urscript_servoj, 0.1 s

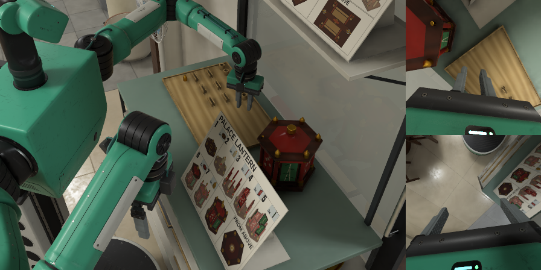R joints 100 46 -65 116 -68 115 -104, 455 -208 1308, 0 0 -100, 0 100 0, 110. L joints 81 80 -85 114 87 -87 117, 484 450 1052, 1 0 -100, -99 12 -1, 27. Torso joints 734. Base. Camera 733 -708 2064, -23 68 -70, 95 31 -2
servoj([1.7529, 0.8086, -1.1394, 2.0218, -1.1826, 2.0065, -1.8134]) # right
rq_move(0) # right
servoj([1.4112, 1.3907, -1.4791, 1.9858, 1.5100, -1.5102, 2.0469]) # left
rq_move(193) # left
set_torso([0.734])
set_base([0.000, 0.000, 0.0000])

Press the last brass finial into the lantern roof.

servoj([1.7695, 0.8002, -1.1342, 2.0046, -1.1694, 2.0205, -1.8133]) # right
servoj([1.4028, 1.5251, -1.4952, 2.0340, 1.5166, -1.4794, 1.9623]) # left
rq_move(186) # left
set_torso([0.724])
set_base([0.000, 0.000, 0.0002])
